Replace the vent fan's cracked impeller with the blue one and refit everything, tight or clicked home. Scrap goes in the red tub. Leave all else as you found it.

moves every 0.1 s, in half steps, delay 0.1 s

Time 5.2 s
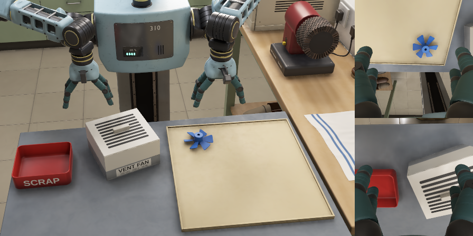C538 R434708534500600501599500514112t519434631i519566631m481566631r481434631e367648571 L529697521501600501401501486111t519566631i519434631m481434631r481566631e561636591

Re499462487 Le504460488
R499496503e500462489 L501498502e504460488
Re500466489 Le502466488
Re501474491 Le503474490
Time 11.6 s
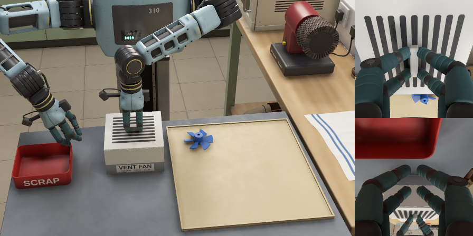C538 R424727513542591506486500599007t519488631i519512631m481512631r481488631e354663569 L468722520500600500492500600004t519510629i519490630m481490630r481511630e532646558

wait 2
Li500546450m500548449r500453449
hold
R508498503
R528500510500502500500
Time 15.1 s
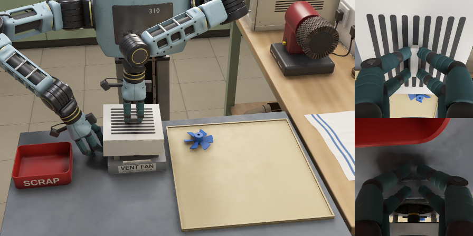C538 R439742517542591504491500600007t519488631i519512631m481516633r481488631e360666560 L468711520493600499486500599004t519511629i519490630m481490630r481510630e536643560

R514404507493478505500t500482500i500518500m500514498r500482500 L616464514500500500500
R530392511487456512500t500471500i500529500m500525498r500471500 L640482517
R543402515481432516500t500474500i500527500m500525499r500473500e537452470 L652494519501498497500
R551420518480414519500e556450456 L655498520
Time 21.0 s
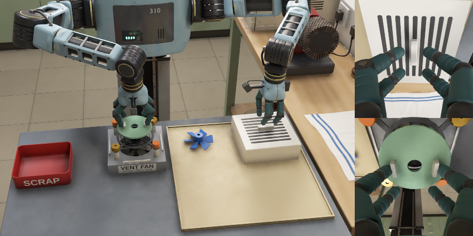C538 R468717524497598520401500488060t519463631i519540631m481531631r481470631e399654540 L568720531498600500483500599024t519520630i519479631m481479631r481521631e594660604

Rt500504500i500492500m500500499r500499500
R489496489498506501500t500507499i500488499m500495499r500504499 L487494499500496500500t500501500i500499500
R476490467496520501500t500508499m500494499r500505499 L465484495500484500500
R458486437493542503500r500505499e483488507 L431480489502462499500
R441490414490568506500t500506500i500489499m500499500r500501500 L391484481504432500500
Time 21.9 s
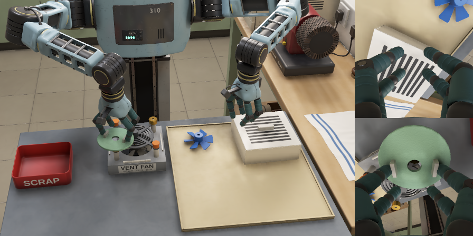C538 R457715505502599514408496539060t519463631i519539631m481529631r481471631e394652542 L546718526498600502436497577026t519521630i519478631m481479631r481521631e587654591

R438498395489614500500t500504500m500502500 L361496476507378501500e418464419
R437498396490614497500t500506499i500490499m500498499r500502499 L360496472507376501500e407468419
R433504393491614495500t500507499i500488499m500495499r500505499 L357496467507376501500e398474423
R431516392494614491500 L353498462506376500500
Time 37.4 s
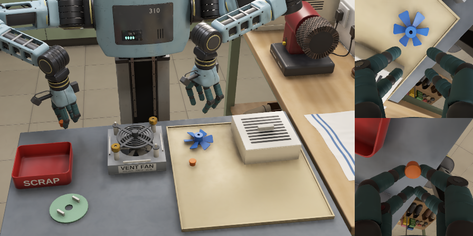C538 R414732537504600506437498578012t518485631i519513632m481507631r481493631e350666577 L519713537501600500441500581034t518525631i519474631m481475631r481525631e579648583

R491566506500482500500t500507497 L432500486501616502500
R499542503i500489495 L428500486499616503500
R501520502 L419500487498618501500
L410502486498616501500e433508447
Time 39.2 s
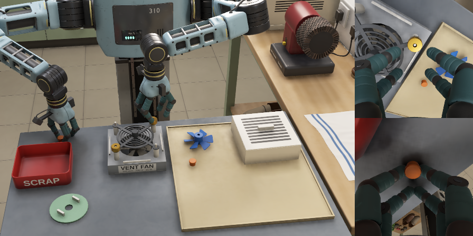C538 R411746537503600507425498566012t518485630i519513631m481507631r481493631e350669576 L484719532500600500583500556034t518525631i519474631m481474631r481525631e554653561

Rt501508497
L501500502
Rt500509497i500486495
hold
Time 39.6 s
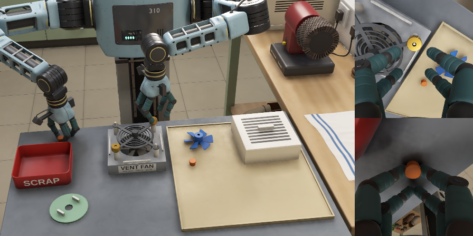C538 R411746537503600507425498566011t519485630i519513631m481507631r481493631e350669576 L484719532500600500583500556034t518525631i519474631m481474631r481525631e554653561

Rt500499498i500496497m500510500r500489500
Rt500495499i500500497m500515500r500485500
Rt500493499i500502497r500486500
Rt500493500i500504498m500509500
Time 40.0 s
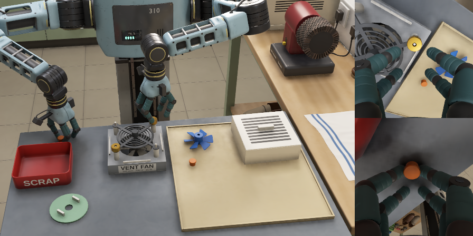C538 R411746537503600507425498566015t519482629i519513629m481517631r481483631e350670576 L484719531500600500583500556034t518525631i519474631m481474631r481525631e554653561

R503494501t500492501i500505500r500496500
R503478501t500492502i500507502
R503462501t500494502i500507503
R501452504t500501501
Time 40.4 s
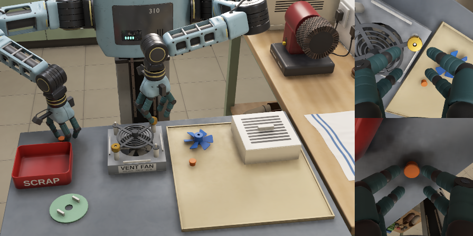C538 R411744537503600507425498566030t519473630i519519629m481523631r481478631e350669577 L484719531500600500583500556034t518525631i519474631m481474631r481525631e554653561

R503446503t500504500
R506432500t500504500
R512418493501510502500t500500501i500503500m500503500r500497500
R532404478500540504500t500499500
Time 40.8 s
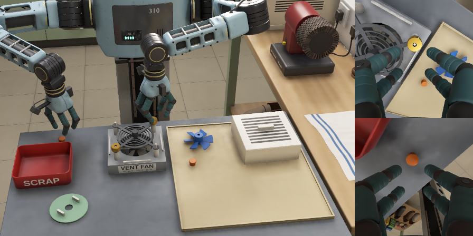C538 R411734537503600507425498566030t519476631i519523631m481523631r481477631e349668578 L484719532500600500583500556034t518525631i519474631m481474631r481525631e554653561

R552406464500572506500
R571426452500598506500
R578452443500610506500e566444417
R579476440500614506500e570448422
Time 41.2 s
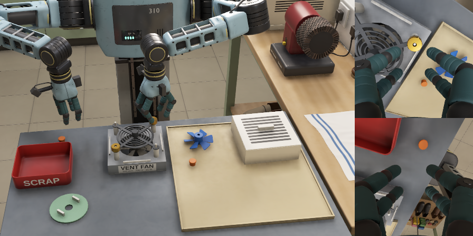C538 R420719530502600505460496592034t519475631i519525631m481526631r481475631e354662571 L484719531500600500583500556034t518525631i519474631m481474631r481525631e554653561

R575488440500614506500
R569496442498616505500
R563500442498616505500
R559500444497616503500
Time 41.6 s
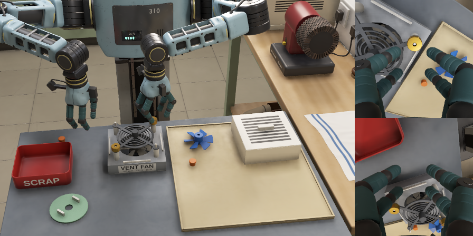C538 R433717519501600504529495596034t519475631i519525631m481526631r481475631e366654558 L484719531500600500583500556034t518525631i519474631m481474631r481525631e554653561

R557500445497616503500e569478457
R557500445495616504500
R557500445495616504500
R562500445495614504500
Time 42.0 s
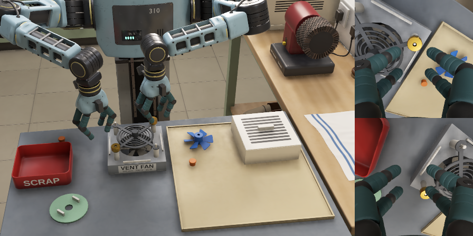C538 R443717509500600503584498554034t519475631i519525631m481526631r481475631e378650550 L484719531500600500583500556034t518525631i519474631m481474631r481525631e554652561

R563502447496604501500
R556506456496584500500
R541510468496558500500
R523508482497532499500
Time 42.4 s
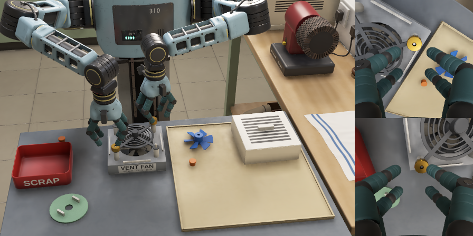C538 R454718500500600501600500498034t519475631i519525631m481526631r481475631e391649544 L484719531500600500583500556034t518525631i519474631m481474631r481525631e554652561

hold
hold
R499498503
hold
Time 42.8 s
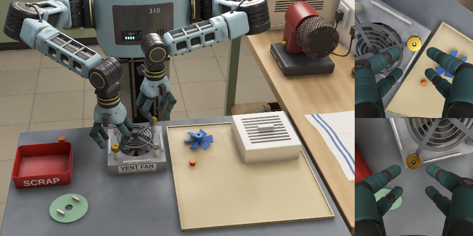C538 R456719498500600500599500488034t519475631i519525631m481526631r481475631e395649543 L484719532500600500583500556034t518525631i519474631m481474631r481525631e554652561

hold
hold
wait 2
R499510503500516500500 L499510503500506500500
R497522503500530500500 L499522503500512500500
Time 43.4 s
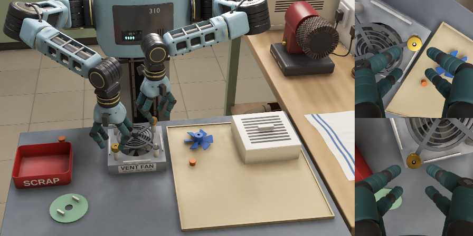C538 R455718498500600500599500488034t519475631i519525631m481526631r481475631e394649543 L484719531500600500583500556034t518525631i519474631m481474631r481525631e554652561

R494534502500534500500 L501534502500514500500
R494536502500528500500 L501536502500512500500
R497530503 L501530502
R500520504t500505500i500494500m500494500r500505500 L499522503t500495500i500505500m500505500r500494500
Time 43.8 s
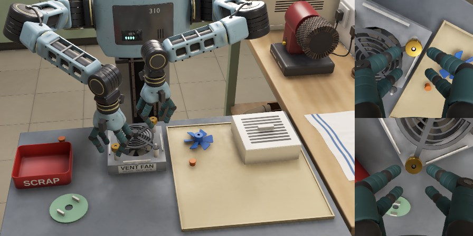C538 R455724498500600500595500470034t519475631i519525631m481526631r481475631e394651542 L484725531500600500587500550034t518525631i519474631m481474631r481525631e554655560

R500512504498502501500t500503500i500497500m500497500r500502500 Lt500498500i500503500m500502500r500497500
Rt500508498i500487496m500487497r500513497 Lt500492498i500513496m500513496r500487496
Rt500504500i500495500m500495500r500504500 L501500502499502498500t500496500i500504500m500504500r500495500
R501498502500502500500t500503501i500500501r500503501 Li500503501m500503501
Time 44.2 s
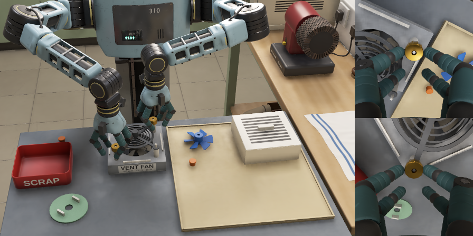C538 R455726499500600500595500468022t519481630i519519630m481518630r481482630e394652542 L484727531500600500587500549022t518520630i519481630m481482629r481518630e553656560

Rt500497501i500503501m500498501r500502501 Lt500503502i500497502m500501502r500499502
Rt500500501i500499500m500499500r500502500 L501500502t500503501m500503501r500498501
Rt500509497i500485495m500488496r500512496 Lt500495499i500508498m500506498r500494498
R501500502500492500500t500518493i500474489m500477489r500522489 L501500504499492503500t500485495i500521492m500518492r500482492
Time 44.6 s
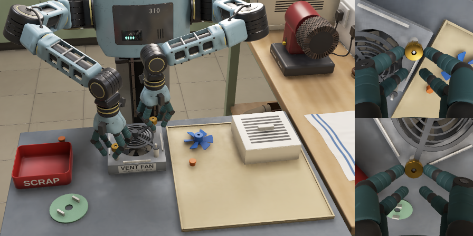C538 R455726499500600500595500468023t519480631i519520631m481516630r481484631e394651542 L484727531501600500587499548025t518521631i519479631m481484631r481516631e553656560

R507498501500452500500t500521490i500469484m500472485r500527485e511504496 L507498508498454501500t500496500i500501500m500501500r500500501
R515498500500408500500m500481489r500519489 L512498513500408500500t500495498i500509497m500504499r500496499
R520498503500376500500t500520491i500468483m500482489 L513498516500376500500t501488495i500521491m500512495r500488494e507484508
R522498506500366500500r500518490 L510498520500366500500t501480491i500532483m500524486r500476485e508478510
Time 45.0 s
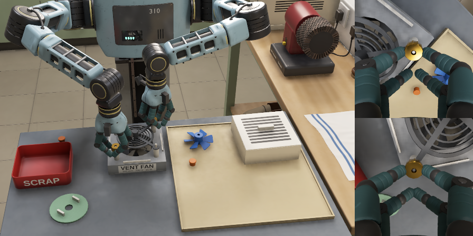C538 R456727498500600500600500501018t519483630i519517631m481505626r481494626e395652542 L485727532500600500566500575019t518517631i519482631m481492628r481508629e554656560

R520498511500364500500 L507498523500364500500m500521487r500479487e504476509
R517498517500362500500 L503498525501362502500t500480491i500531484m500521488e501478508
R515498520498362501500 L497498525501362502500r500479488e496478506
R511498522498362501500 L492498523500362500500
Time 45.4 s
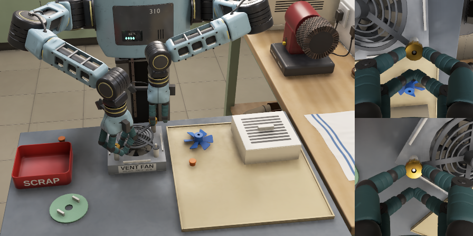C538 R460727500500600500567500574017t519483630i519517631m481505626r481494627e397655541 L486727536500600500490500599017t519517630i519483631m481495627r481505627e555652562

R507498523500362500500 L489498522500362500500
R502498525500362500500 L484498519500362500500
R497498525500362500500 L482498514501362502500e477476501
R492498523500364500500 L478498511501362502500
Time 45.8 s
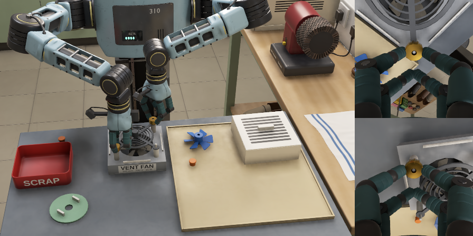C538 R461727504500600500489500599017t519483630i519517631m481505626r481494627e395657540 L484727539500600500419500559017t518517630i519483631m481495628r481505628e553648563

R489498520500364500500 L479498506500362500500
R486498519500362500500e483504505 L477498501500362500500
R482498514500362500500 L477498496500362500500
R478498511500362500500 L480498493500362500500e465474503
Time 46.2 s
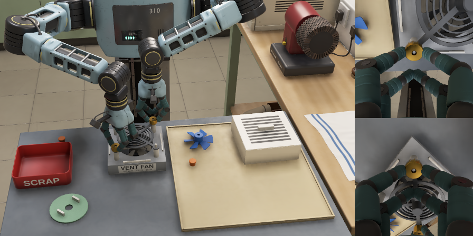C538 R459726507500600500419500559017t519483630i519517631m481505626r481494627e392658541 L481727540500600500402500480017t518517630i519483631m481495628r481505628e548643563

R479498506500362500500 L482498488500362500500e463472504
R477498503500362500500 L485498484500362500500e464474506
R477498496500362500500 L489498483500362500500e468476506
R480498493500364500500 L494498481498362501500e469476508
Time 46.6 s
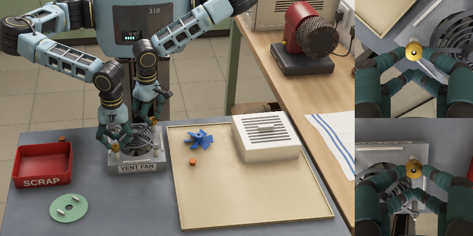C538 R455726508500600500402500479017t519483630i519517631m481505626r481494627e388660542 L478727538500600500450501413017t518517630i519483631m481495628r481505628e542639564

R482498488500364500500 L498498479498362501500e471476509
R485498484500362500500 L503498480500362500500e472476511
R489498483500362500500 L508498482500362500500
R494498481499362498500 L510498483500364500500
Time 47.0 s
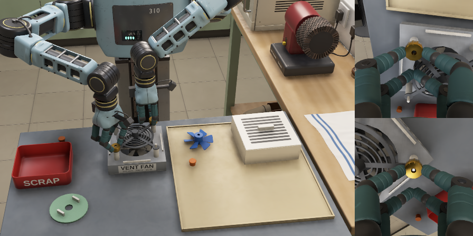C538 R452726505500600500450500413017t519483630i519517631m481505626r481494627e386661543 L477727534500600500531500405017t518517630i519483631m481495628r481505628e536634565

R498498479499362498500 L514498486500364500500
R503498480500362500500 L517498489500364500500
R508498482498362501500e519502493 L521498494500362500500
R509498485498378501500t500515494i500476488m500486492r500514492 L519498499500378500500t500485494i500524489m500516491r500484491
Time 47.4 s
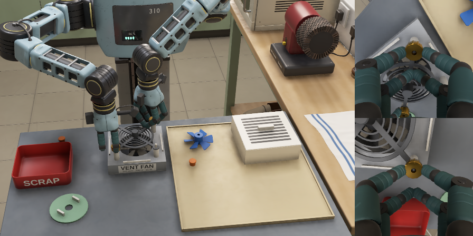C538 R452726502500600500531501405017t519483630i519517631m481505626r481494627e387664542 L480727531500600500591500459017t518517630i519483631m481495628r481505628e532630568

R505498496500456500500t500505498i500491497m500495498r500505498 L507498501500454500500t500495498i500509497m500506497r500494497
R497498510500544500500t500499500i500501500m500501500r500499500 L493498505500544500500t500501500i500499500m500499500r500501500
R492498518500608500500t500497500i500503500m500503500r500497500 L484498509499608498500t500503500i500497500m500497500r500503500
R494498524500632500500t500496500i500505500m500505500r500495500 L481498512497632499500t500504500i500495500m500495500r500505500
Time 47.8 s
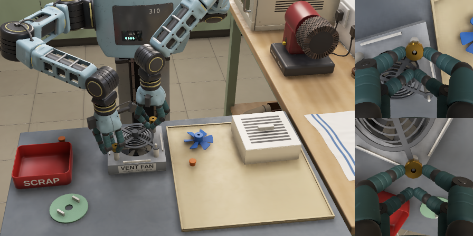C538 R452726501500600500547500412021t519481630i519519631m481507627r481493627e388663542 L480727531500600500597500476021t518519630i519482631m481493628r481507628e530627570

R499498524500638500500t500492500i500508500m500513502r500487502 L483498516498638501500t500509501i500491500m500486502r500514502
R503498525500638500500t500492500i500507500m500515503r500486503e493488505 L486500519500638500500t500509500i500493500m500485502r500515502
R509498522500638500500t500497501i500503500m500513503r500488503 L491500521500638500500t500503500i500497500m500487502r500513502
R513500521500638500500m500508502r500492502 L496500521500636500500t500498500
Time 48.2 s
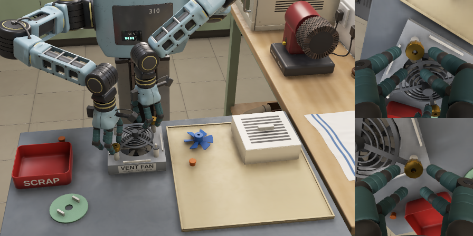C538 R452726505500600500467500406037t519473630i519526631m481519629r481481629e386662543 L477727533500600500547500412038t518528631i519474631m481480630r481519630e535632566

R516498519500636500500 L501498523498636501500m500496501r500504501e528524489
R519498516500636500500t500501500m500503501 L503498525500636500500e529522491
R520498511500638500500 L509498522500638500500e531524492
R522500506500638500500 L513500521500638500500m500499500r500501500e531526492
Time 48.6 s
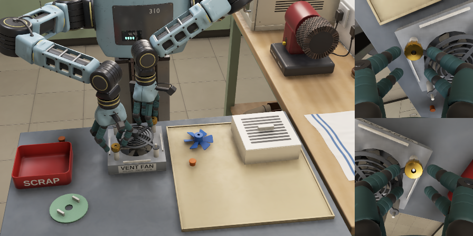C538 R454726507500600500408500461036t519474631i519526631m481525631r481475631e387660542 L477727537500600500466500406035t518526631i519474631m481475631r481525631e540637564

R522500502500638500500 L516500517500636500500
R523498497500638500500 L519500516500636500500
R521498494500638500500e526488494 L522500511500636500500
R518498491500638500500e526490494 L523500508500638500500
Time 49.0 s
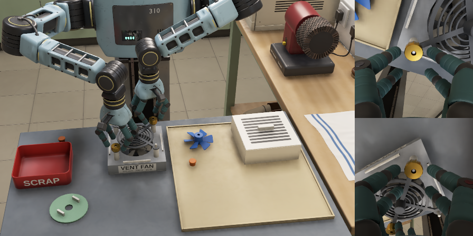C538 R458726507500600500410500543036t519474631i519526631m481525631r481475631e390659541 L480727540500600500408500462035t518525631i519474631m481475631r481525631e546641563

R514498486500638500500e526490494 L522500502498638501500
R510500483500638500500e522494495 L521500498500638500500
R507498480500636500500e521488498 L520498492500636500500
R503498480498636501500e518492497 L519498488500636500500
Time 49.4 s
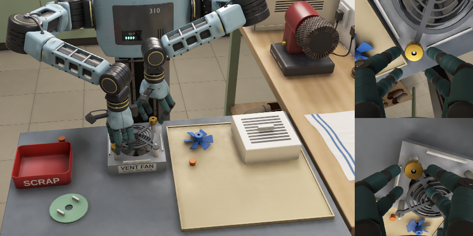C538 R460726504500600500472499596036t519474631i519526631m481525631r481475631e394657541 L484727540500600500410500543035t518525631i519474631m481474631r481525631e552646563

R497498482500638500500e514492498 L516500485498638501500
R493498483500638500500 L511500485498638501500
R490500485500638500500 L506500483499638498500e504522494
R485498484498636501500 L503498480499638498500e499522492
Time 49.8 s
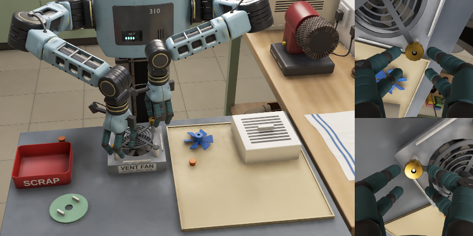C538 R460726501500600500552500585036t519474631i519526631m481525631r481475631e396655541 L486727537500600500472500596035t518525631i519474631m481474631r481525631e555651562

R483500490500636500500 L496500480500638500500e494518491
R480498493500638500500t500505500i500495500m500495500r500504500 L493500481500638500500t500495500i500505500m500505500r500495500
R478498498500638500500 L490500485500636500500
R479498502500630500500t500505500i500495500m500495500r500504500 L488498487498630501500t500495500i500505500m500505500r500495500
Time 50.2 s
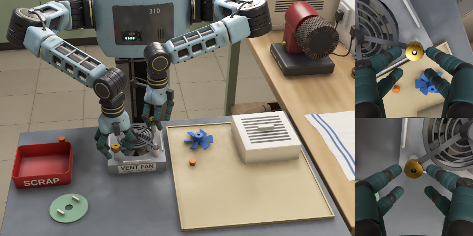C538 R457726498500600500598500519031t519477631i519524631m481523631r481477631e396653541 L486727533500600500552500585030t518523631i519477631m481477631r481523631e555654561

R484498504500590500500t500505500i500495500m500495500r500504500 L491500493498590501500t500495500i500505500m500505500r500495500
R493498503500546500500i500495500r500504500 L495498498498548501500t500498499i500504499m500504499r500496499
Rt500505498i500492498m500492497r500508498 L498500501t500491497i500514495m500514495r500486495
Rt500512495i500481492m500481492r500518493 L499500503500502500500t500484493i500525489m500523489r500477489
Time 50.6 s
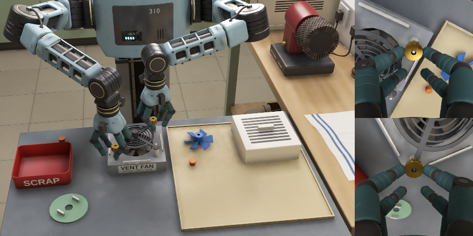C538 R454726499500600500595500469022t519482631i519519631m481518631r481481631e395651542 L484727531500600500587500549021t518519631i519481631m481482631r481518631e554657560

Rt500519491i500471486m500473486r500527487 Lt500480491i500530484m500527486r500473486
R501498504500492500500t500517493i500474488m500481491r500519491 L501498504500492500500t500482492i500528486m500516491r500484491
R507498501500454500500t500516494i500476489m500489495r500511495 L507498506500454500500t500483494i500526488m500512494r500488494
R516498502500410500500t500514495i500478491m500491496r500509496 L512498513500408500500t500485494i500524489m500510495r500490495e505482507
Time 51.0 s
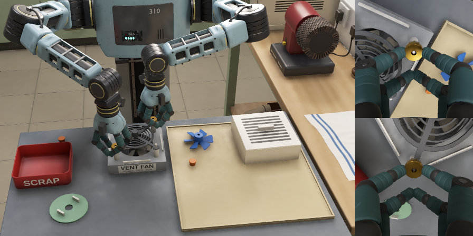C538 R455726498500600500596500471018t519483630i519517630m481505626r481494626e395651542 L484727531500600500586500552018t518517630i519483630m481495626r481505626e554657560

R521498504500378500500t500513496i500480492m500493497r500507497 L514498518500376500500t500486495i500522490m500509496r500491496
R523498508498366501500t500511496i500482493m500495498r500505498 L511498522500366500500i500521491m500508497r500492497
R520498513500362500500t500510497i500485494m500497499r500503499 L507498523500364500500
R517498517500362500500t500508498i500488496m500500501r500501500e509512494 L503498525500362500500t500487496i500520492m500507497r500493497
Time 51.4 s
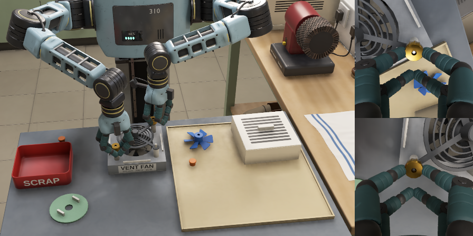C538 R458726499500600500591500541018t519483630i519518631m481505627r481493627e396654541 L486727534500600500531500595018t518517630i519483630m481494626r481506626e555654561

R515498520500362500500t500506498i500490497m500502501r500498501e503508497 L497498525500362500500i500519492e496478506
R511498522500362500500t500505498i500493498m500504501r500496501e499508498 L494498522501362502500t500488496i500518493m500506497r500494497e489476504
R505498524500362500500t500504499i500494498m500505501r500495501e495510498 L489498520501362502500t500490496i500516494m500504498r500497498e486476503
R501500523500362500500i500495499m500505502r500495502e491510499 L486498519501362502500t500491497i500514495m500501499r500499499e481476501
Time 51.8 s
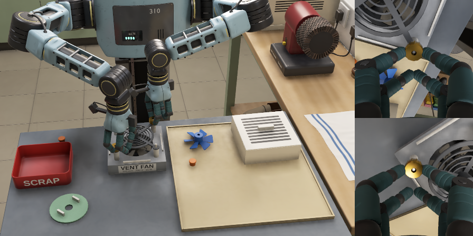C538 R461726502500600500530500595020t519482631i519518631m481508628r481490628e396655540 L486727538500600500450500587018t518517630i519483630m481494627r481506627e555650562

R497500525500362500500t500506498i500492497m500500501r500500501 L482498514500362500500t501492498i500512496m500500501r500499500e478478500
R494500522500362500500t500509497i500487496m500494498r500506498 L480498510502362499500r500499500e474478500
R489500522500364500500 L479498506500362500500i500513495m500502499e470478499
R486498519500364500500t500508497i500489496m500497498r500503498 L477498503500362500500i500512496m500501499r500499500e468476500
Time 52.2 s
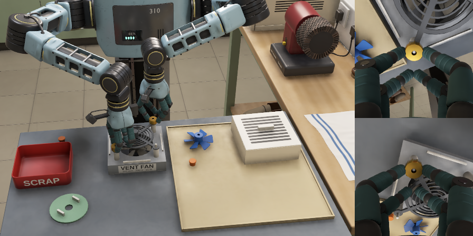C538 R460726505500600500449500586019t519483631i519518631m481508628r481491628e394657541 L483727540500600500402500521019t519518631i519482631m481493628r481507627e551646563

R482498514500362500500t499506498i500492497m500502500r500498500 L477500496500362500500t500494498i500509497m500498500r500502501e466476501
R478498511500362500500t499504499i500494498m500504501r500496501 L480498493500362500500t500496498i500507498m500496501r500504501e464476502
R479498506500362500500m500504502 L482498488500362500500t500497499i500506499m500495502r500505502e467476503
R477500503500362500500t500507498i500490497m500499500r500501500 L486498486500362500500t500496499i500507498m500497501r500503501e467478505
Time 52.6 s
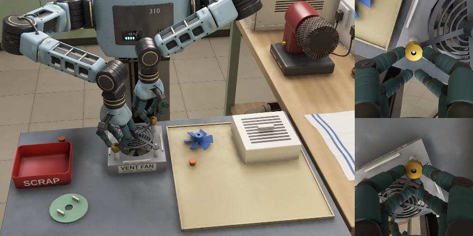C538 R457726508500600500402500520020t518482631i519518631m481509628r481490628e390659542 L479727539500600500419500441020t519518631i519482631m481491628r481509628e545641563

R478500498500362500500t500509498i500488496m500496499r500504499 L489500483500362500500t500492498i500512496m500503499r500497499e468478506
R480498493500362500500t500509497m500495498 L493500481500362500500t500489496i500518493m500509496r500490496e469476508
R483498490500362500500t500508497i500489496m500498499r500502499 L498500479500362500500i500517493r500491496
R486500486500364500500t500506499i500492498m500502501r500498501 L503498480500364500500t500491497i500514495m500503499r500497499
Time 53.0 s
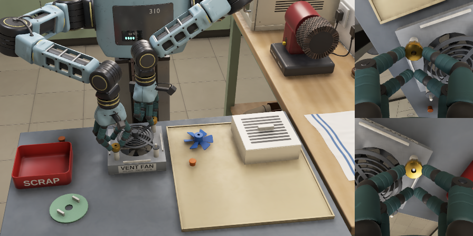C538 R453726507500600500420500441019t518482631i519518631m481507628r481492628e387661543 L477727536500600500490500401018t518517630i519482631m481493627r481506627e539637564

R489500483500364500500t500504499i500494499m500504502r500496502 L508498482498364501500t500493498i500512496m500500501r500501500
R493498481498362501500t500503499i500495499m500505502r500495502 L510498483498364501500t500494499i500510497m500498501r500502501
R498500479498362501500i500496499m500505502r500495502e509504496 L514498486500362500500t500495498i500508497m500497501r500503501
R503500480498362501500t500503499i500497499m500504501r500496501 L517500489500362500500t500496499i500507498m500496502r500504502
